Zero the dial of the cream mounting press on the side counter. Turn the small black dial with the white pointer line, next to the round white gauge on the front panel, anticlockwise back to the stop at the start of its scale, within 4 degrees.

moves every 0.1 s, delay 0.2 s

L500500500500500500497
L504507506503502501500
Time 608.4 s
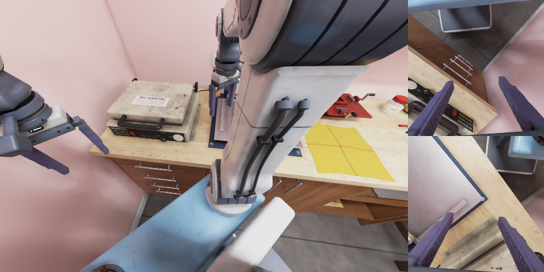C551 R516583350500600500421500439080e517500279 L425576292500600500421500439080e445500222

L509519515507504503493
L514532524512507505500
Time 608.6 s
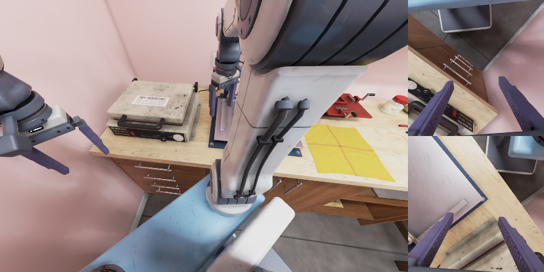C551 R516583350500600500421500439080e517500279 L425576292500600501421500439077e445500222

L516539531515509507497
L516541534518511507500
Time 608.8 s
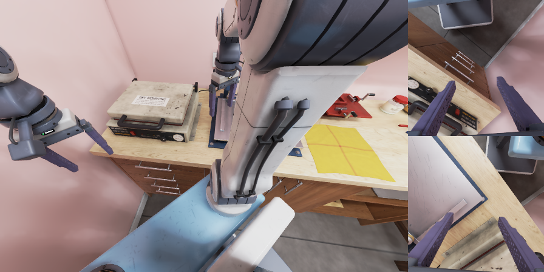C551 R516583350500600500421500439080e517500279 L427582296497600507418502442073e445500222

L515540536519511507497
L513537535519512506500
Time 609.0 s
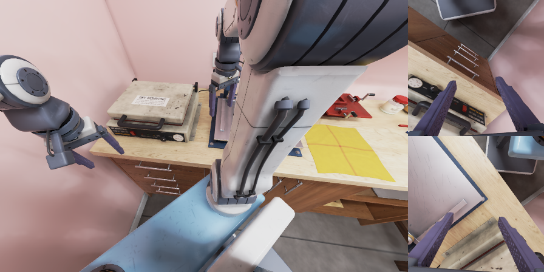C551 R516583350500600500421500439080e517500279 L430588301494599515416503446070e444500223

L511534535519513505496
L511531536519513503500
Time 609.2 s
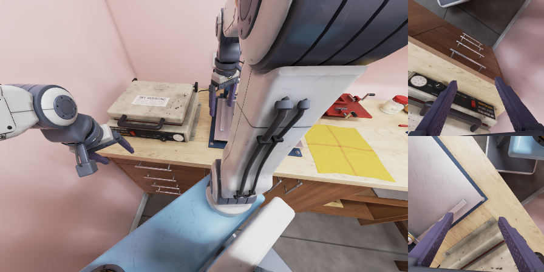C551 R516583350500600500421500439080e517500279 L433597309491595530411505455067e444500226

L512529536519513502497
L514528535519513501500
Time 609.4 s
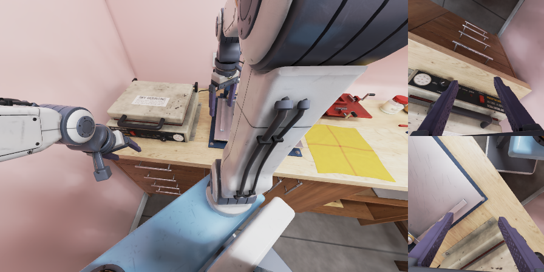C551 R516583350500600500421500439080e517500279 L435602315491591541407508463063e444500231

L516526534519513499497
L518525533519513496500
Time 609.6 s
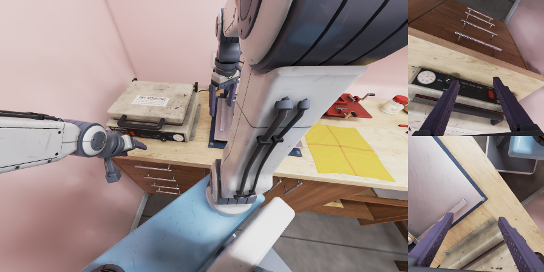C551 R516583350500600500421500439080e517500279 L436606320493587549405510470060e444500234

L519524533519511494500
L521522530519510492500
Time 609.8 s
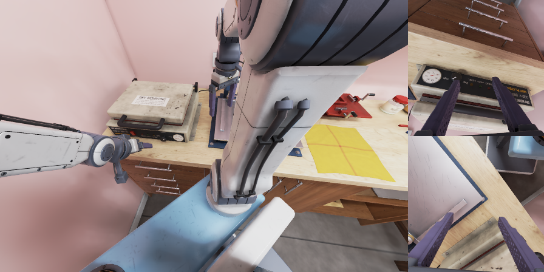C551 R516583350500600500421500439080e517500279 L439611326499581559403514479057e443501242

L520519528520508491500
L518516525520505490500
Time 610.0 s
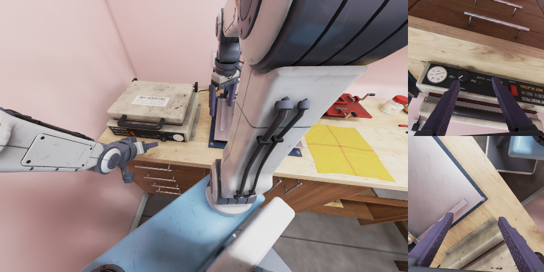C551 R516583350500600500421500439080e517500279 L443616332506573568403520488057e442504251

L515515522520502489500
L512512518520499490500
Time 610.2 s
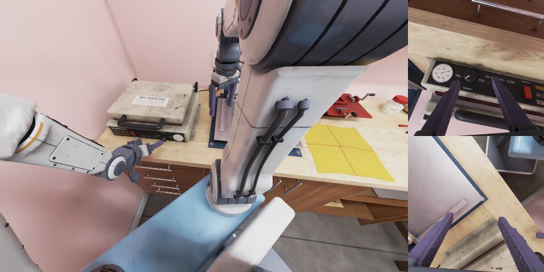C551 R515583350500600500421500439080e517500279 L447620338515561577404528496057e440511266

L508510514521497491500
L504508508521495492500
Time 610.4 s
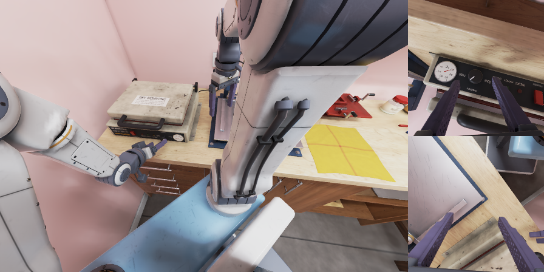C551 R516583350500600500421500439080e517500279 L449622341518553583406533500057e439514271

L500507503521493494500
L498504499519493496500
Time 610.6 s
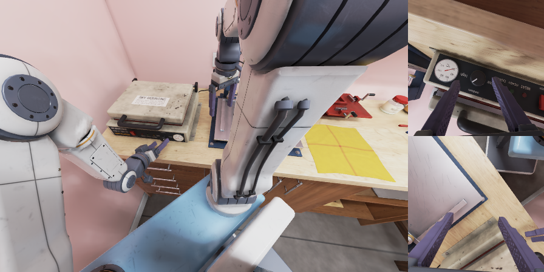C551 R516583350500600500421500439080e517500279 L451624344519541589408538502057e439522281

L498502496516494499500
L498500496511496500500
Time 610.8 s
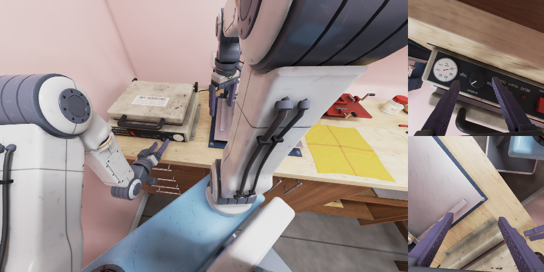C551 R516583350500600500421500439080e517500279 L451625344516527595409542503057e440535293

hold
hold
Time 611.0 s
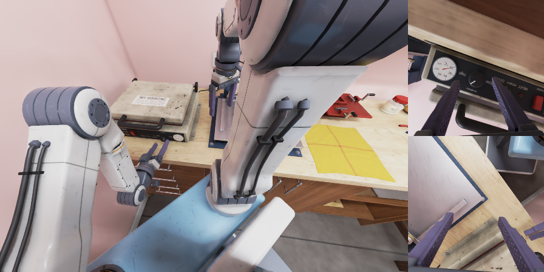C551 R516583350500600500421500439080e517500279 L450625343513519597409542504057e442542297

hold
L500500501501500500496
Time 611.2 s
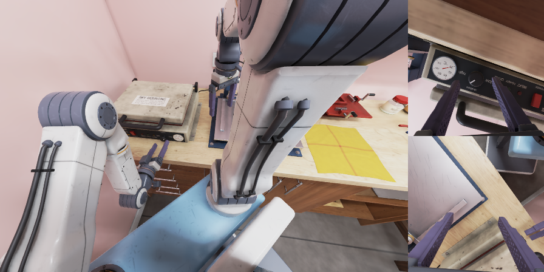C551 R516583350500600500421500439080e517500279 L450625343512517598409542504057e442543297

L501501507503500499500
L502503513507500499497
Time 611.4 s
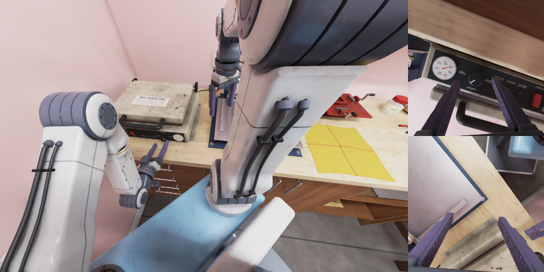C551 R516583350500600500421500439080e517500279 L450625343512517598409542504053e442543297

L503503518509500499500
L502501517509500499496
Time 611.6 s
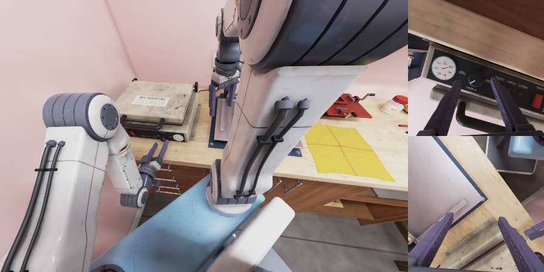C551 R516583350500600500421500439080e517500279 L451626345512513598409542506050e442545299

L502500514507500499500
L501500509
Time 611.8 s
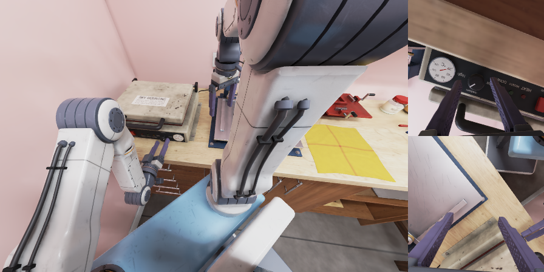C551 R516583350500600500421500439080e517500279 L451626348512507599410542508046e443549301

L501499505502500500500
hold
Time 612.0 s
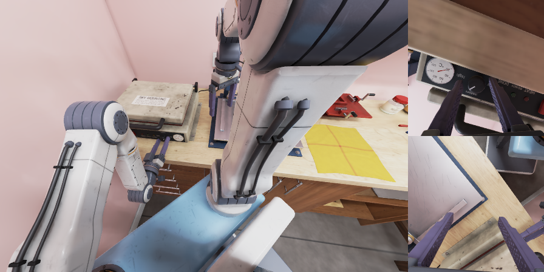C551 R516583350500600500421500439080e517500279 L451626350512505599410542509046e443551301

L500500500
L500500499500500500482
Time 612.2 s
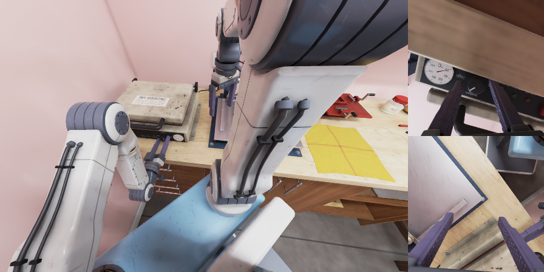C551 R516583350500600500421500439080e517500279 L451626351512504599410542510046e443551301

hold
L500500500
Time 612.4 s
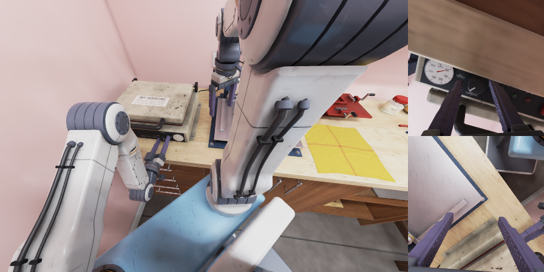C551 R516583350500600500421500439080e517500279 L451626351512503599410542510041e443552301

hold
L501500500500501497500
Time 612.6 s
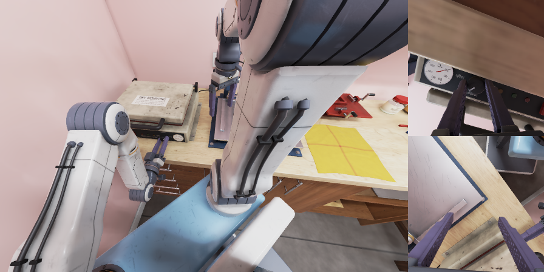C551 R516583350500600500421500439080e517500279 L451626351512504599410542510031e443552301

L501500500498500486496
L501500500497499472500
L501500500495499458500
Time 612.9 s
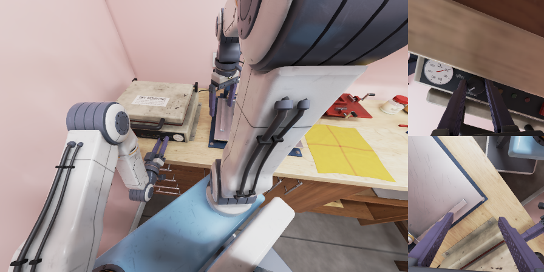C551 R516583350500600500421500439080e517500279 L451626351512504599410543510032e443552302

L501500500493498449500
L501500500492498444500
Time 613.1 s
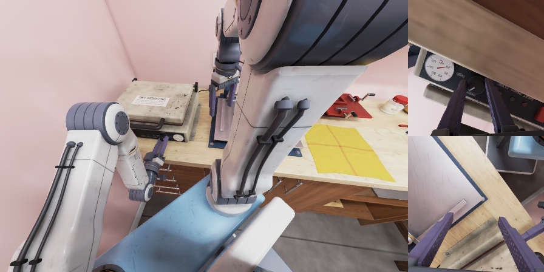C551 R516583350500600500421500439080e517500279 L451626351512503599421561508032e443552302

L501500500492498442500
L501500500493498442500
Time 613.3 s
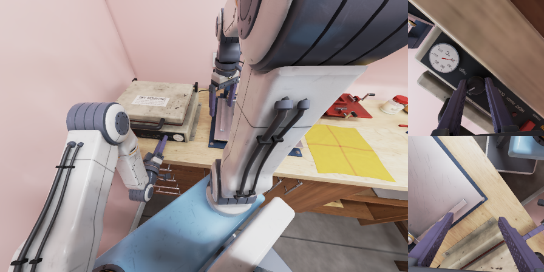C551 R516583350500600500421500439080e517500279 L451626351513503599445584504032e443551301

L501500500493498442500
L501500500493498442500
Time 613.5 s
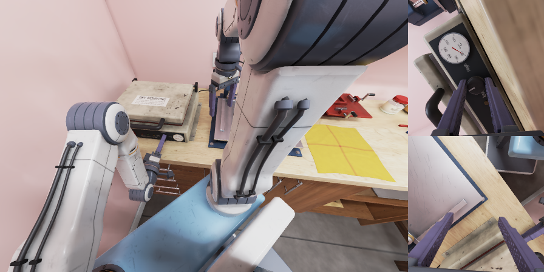C551 R516583350500600500421500439080e517500279 L451626351512504599478598499032e443551301

L501500500493499442500
L501500500493499442500
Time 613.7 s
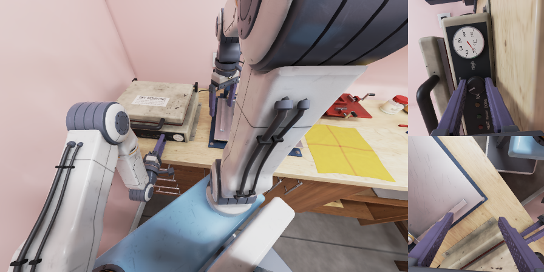C551 R516583350500600500421500439080e517500279 L451626351512504599505600496032e443551301

L501501500493498444500
L501501500494498454500
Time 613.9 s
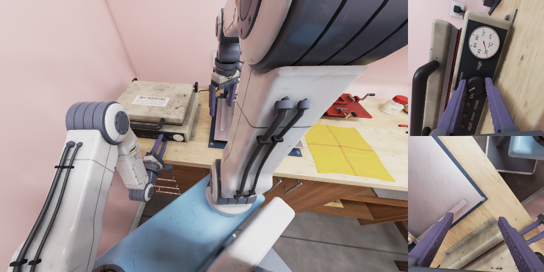C551 R516583350500600500421500439080e517500279 L451626351513504599540591491032e443551301

L501501500496499466500
L501501500497499478500
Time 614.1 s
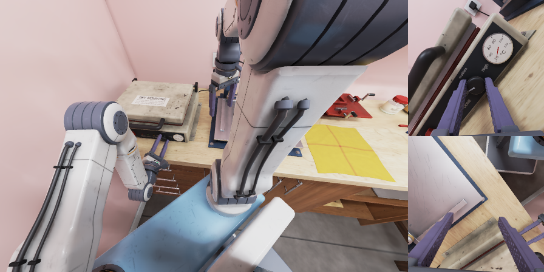C551 R516583350500600500421500439080e517500279 L451626351513504599569571488032e443551301

L501501499498499486500
L501501499499500492500
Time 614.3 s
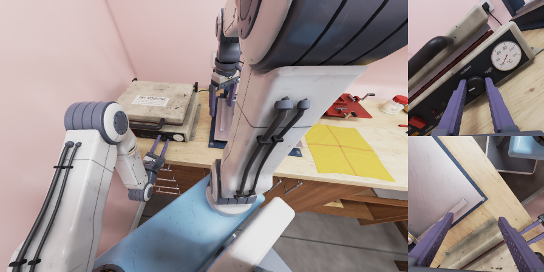C551 R516583350500600500421500439080e517500279 L451626351513504599584552487032e443551301

hold
hold
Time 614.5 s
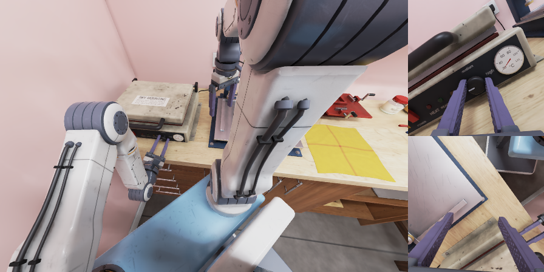C551 R516583350500600500421500439080e517500279 L451626351513504599590542487032e443551301

L501501499499500499500
hold
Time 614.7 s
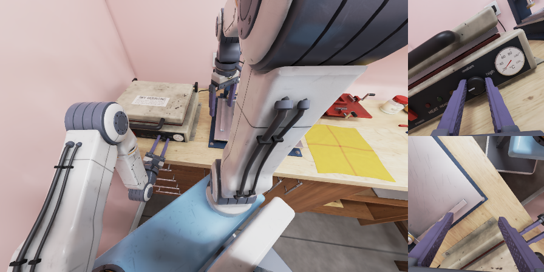C551 R516583350500600500421500439080e517500279 L451626351513503599590541487032e443552302

hold
L500500500500500500500
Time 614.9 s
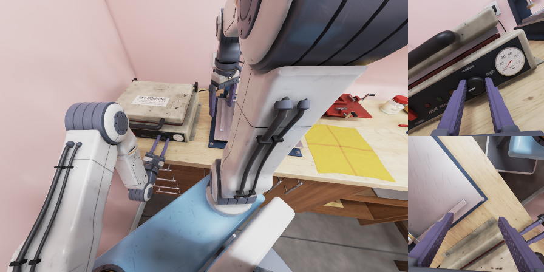C551 R516583350500600500421500439080e517500279 L451626351513503599590541487032e443551301

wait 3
L500500500500500500514
hold
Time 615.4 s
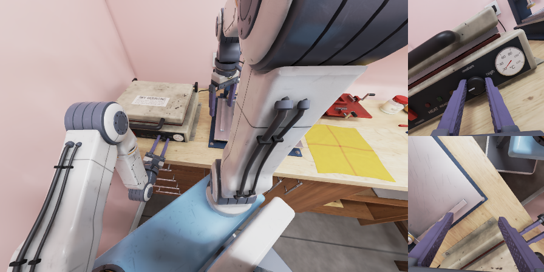C551 R516583350500600500421500439080e517500279 L451626351513503599590541487032e443551301

hold
hold
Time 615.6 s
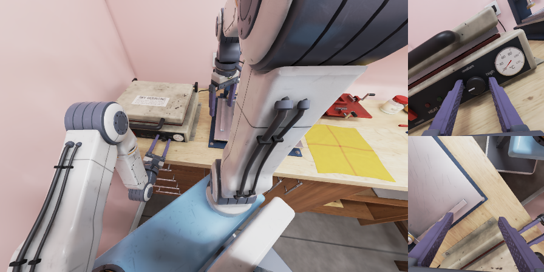C551 R516583350500600500421500439080e517500279 L451626351513503599590541487046e443551301

L500500499500500500504
L499500491496500500500
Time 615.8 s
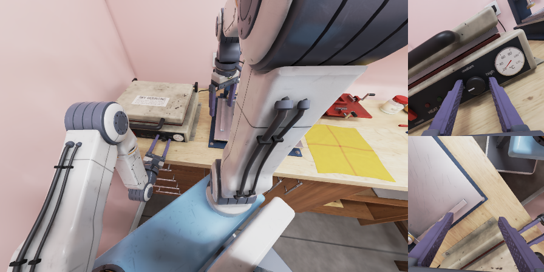C551 R516583350500600500421500439080e517500279 L451626351513503599590541487046e443551301

L498499481491500500507
L498498479486501501500
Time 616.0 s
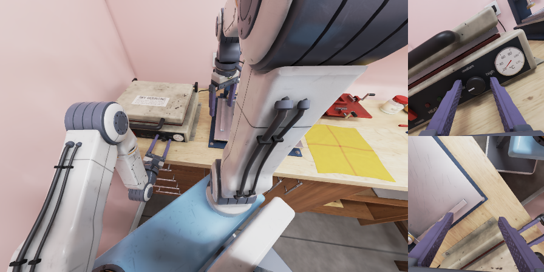C551 R515583350500600500421500439080e517500279 L451626350513505599590541486050e443551301

L500498483484503501505
L501497491483505502500
